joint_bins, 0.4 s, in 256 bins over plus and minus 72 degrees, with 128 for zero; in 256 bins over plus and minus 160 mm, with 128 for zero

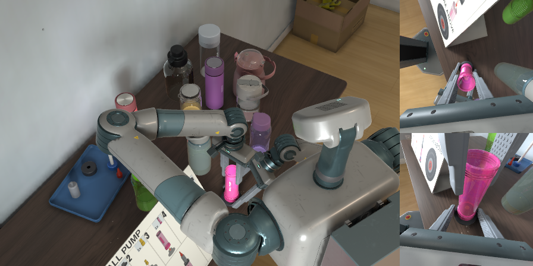R joints 16 31 -46 131 -131 71 -15, 407 12 767, 16 71 -69, 98 -21 0, 70. L joints 96 17 -104 127 -93 77 -141, 407 14 883, 0 0 -100, 95 32 0, 44. Torso joints 669. Base. Camera -386 584 2245, 56 -32 -76, -53 -85 -3

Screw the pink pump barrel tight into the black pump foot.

128 128 128 128 128 128 128 120 129 128 128 128 128 127 139 114 127 128 128 128
